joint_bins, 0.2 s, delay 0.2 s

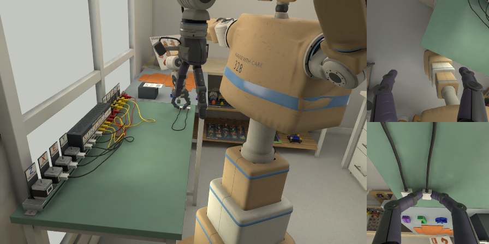R joints 66 92 -118 108 -58 -32 135, 77 -624 15, -22 -38 -90, 88 -48 -1, 13, tips 0 -18 145, 0 12 144. L joints 140 13 -120 97 -69 46 -100, 377 161 363, 0 0 -100, 0 -100 0, 126, tips 0 75 146, 0 -74 147. Torso joints 554. Base. Camera 622 712 583, -36 -84 -42, -93 37 5

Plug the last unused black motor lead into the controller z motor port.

136 137 141 144 111 127 119 0 128 124 132 128 132 134 128 129 128 129 128 128 128 255 128 128 128 128 128 128 128 128 128 128
